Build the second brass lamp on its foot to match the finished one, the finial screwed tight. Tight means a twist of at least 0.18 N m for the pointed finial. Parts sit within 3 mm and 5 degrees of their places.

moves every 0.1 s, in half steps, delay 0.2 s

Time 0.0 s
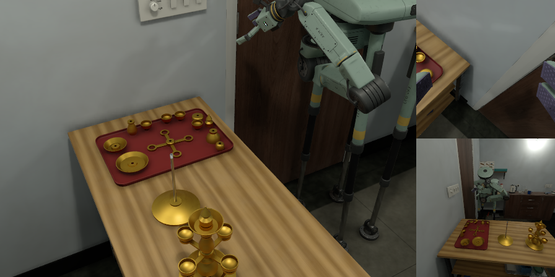C537 R530647601437562548543476587120e618665520

hold
B497503500
B489511500
B479521500
B473528500
B473528500
B479521500
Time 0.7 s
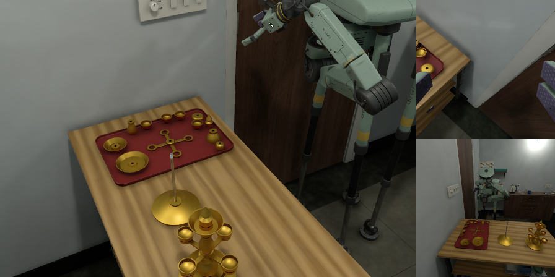C537 R536648598437562548543476587120e623665518

B490510500
hold
hold
hold
hold
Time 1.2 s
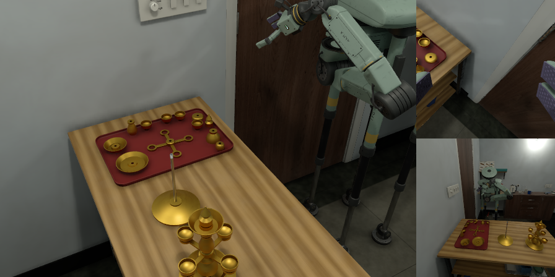C537 R545647593437562548543476587120e634665512

hold
hold
Re488506497
Re463520489
Re443530484
Re434534484
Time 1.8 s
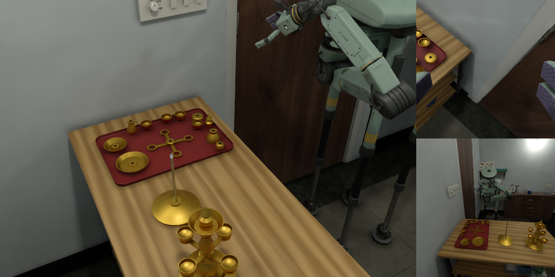C537 R545647593437562547543476587120e633665512

Re429536486
R503496493498498499500e448522493
R506488478497494496500e485500499
R513478460494486495500e521480503
R520470441490478493500
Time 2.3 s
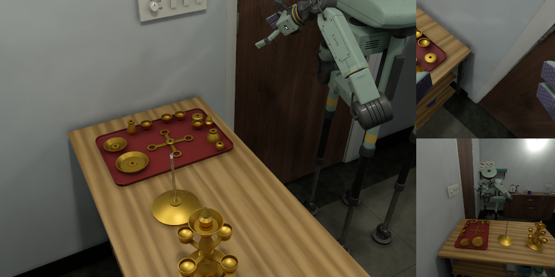C537 R545647593437562547543476587120e618673509

R526462428486470491500
R528462427486466491500
R530460428486464493500
R530464432486464498500
R528466438485464499500
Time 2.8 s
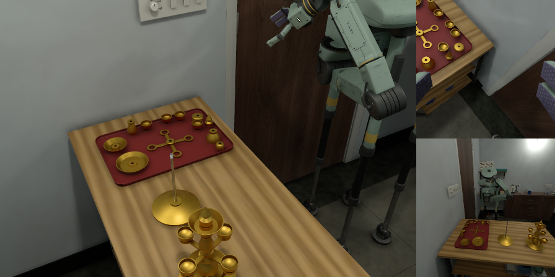C537 R551639578433569528522482596120e628664511

R523470442485464499500
R519474451486464502500
R513476455487464505500
R511478459488464507500
R508478460487466509500e524478520
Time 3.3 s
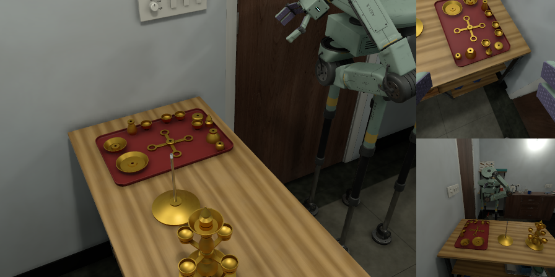C537 R557631562430571497491494599120e642653518

R508478460486466511500e505486509
R506478461487468514500e490496497
R506478461488466516500e487498496
R506478461487468518500e486502493
R506478461487470518500e486502493
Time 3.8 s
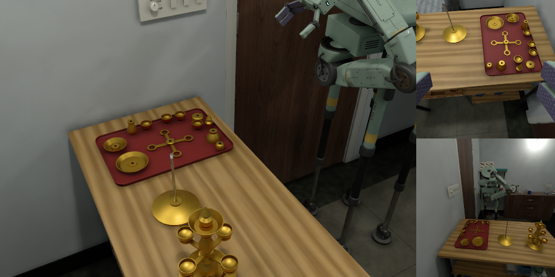C537 R559625551429563468461503592120e646649522

R506478461486472520500e492506494
R506478461487472523500e496508494
R506478461487476523500e500510496
R506480465489480519500e505510498
R504486473493486514500
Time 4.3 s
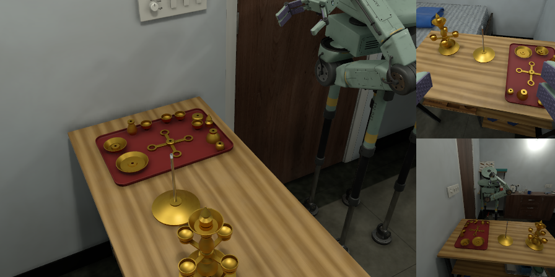C537 R561619541431545443437503578120e644650520

R503490484497492507500
hold
hold
hold
hold
